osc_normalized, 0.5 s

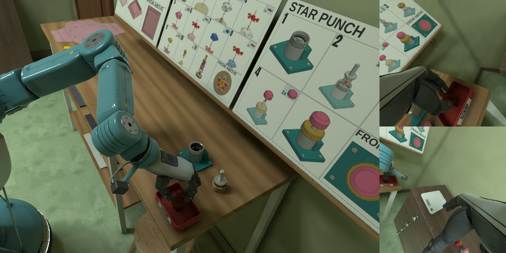R 567 -27 273, 0 0 -100, 100 0 0, 96, tips 15 -12 123, 21 106 124, 4 106 125. L 709 297 59, 7 6 -100, -74 -66 -9, 24, tips 15 -27 124, 24 -66 125, 6 -67 125. Base. Camera 900 -24 581, -37 67 -64, 84 54 8

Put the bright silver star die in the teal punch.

[0.000, 0.000, 0.000, 0.000, 0.000, 0.000, -1.00, 0.000, 0.000, 0.000, 0.000, 0.000, 0.000, 0.000, 0.000, 0.000, 0.001, 0.006, 0.112, 0.000, 0.000, 0.000, 0.38, -0.001, 0.011, 0.000, 0.000, -0.010, 0.003, 0.006, -0.011, 0.002, 0.000, 0.000, 0.000]
